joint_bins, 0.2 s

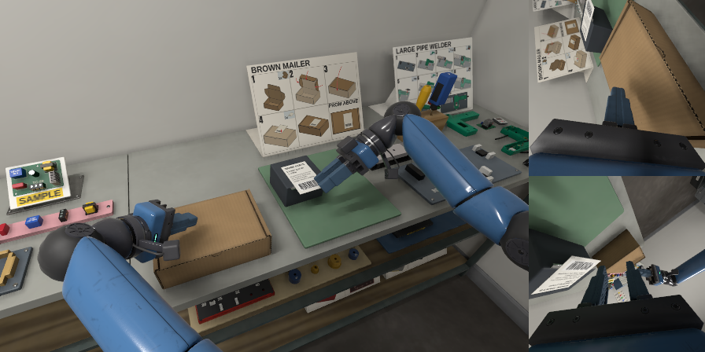R joints 20 0 105 54 -99 -50, 473 -169 137, 27 76 -60, -73 56 38, 32. L joints 11 18 77 56 -89 8, 592 125 125, 23 -80 -55, -16 52 -84, 0. Torso joints 773. Base. Camera 215 248 566, 56 -50 -66, -66 -75 1

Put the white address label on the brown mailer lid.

146 133 110 150 119 161 87 128 144 104 128 124 115 0 128 128 128 128
